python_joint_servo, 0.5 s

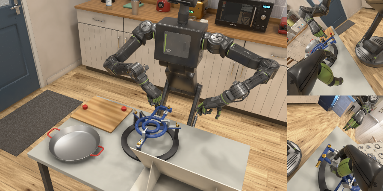R joints 51 26 -54 104 76 -78 -28, 409 -1 145, -1 1 -100, -1 100 1, 9, tips 15 30 124, 16 62 125, 7 45 63, -10 43 56, -22 42 51. L joints 64 72 -69 100 117 -75 -68, 396 299 165, -4 -1 -100, -1 100 -1, 66, tips 15 -6 124, 23 -87 125, 6 -87 125, -10 -40 66, -22 -39 60. Torso joints 416. Base. Camera 1490 394 967, -76 -33 -56, -41 91 3
right.servo_j([0.898, 0.446, -0.945, 1.811, 1.335, -1.370, -0.489])
right.gripper.move(0.009)
right.move_thumb(0.015, 0.030, 0.124)
right.move_index(0.016, 0.062, 0.125)
right.move_middle(0.007, 0.045, 0.063)
right.move_ring(-0.010, 0.043, 0.056)
right.move_little(-0.022, 0.042, 0.051)
left.servo_j([1.122, 1.261, -1.197, 1.741, 2.048, -1.301, -1.188])
left.gripper.move(0.066)
left.move_thumb(0.015, -0.006, 0.124)
left.move_index(0.023, -0.087, 0.125)
left.move_middle(0.006, -0.087, 0.125)
left.move_ring(-0.010, -0.040, 0.066)
left.move_little(-0.022, -0.039, 0.060)
torso.move(0.416)
base.move(0.000, 0.000, 0.000)

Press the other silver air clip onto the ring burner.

right.servo_j([0.893, 0.403, -0.969, 1.789, 1.282, -1.344, -0.459])
right.gripper.move(0.000)
right.move_thumb(0.018, 0.046, 0.119)
right.move_index(0.018, 0.048, 0.120)
right.move_ring(-0.011, 0.044, 0.055)
right.move_little(-0.021, 0.041, 0.051)
left.servo_j([1.122, 1.262, -1.197, 1.741, 2.049, -1.301, -1.189])
left.move_index(0.024, -0.088, 0.126)
left.move_middle(0.006, -0.088, 0.125)
left.move_ring(-0.010, -0.040, 0.065)
left.move_little(-0.021, -0.039, 0.059)
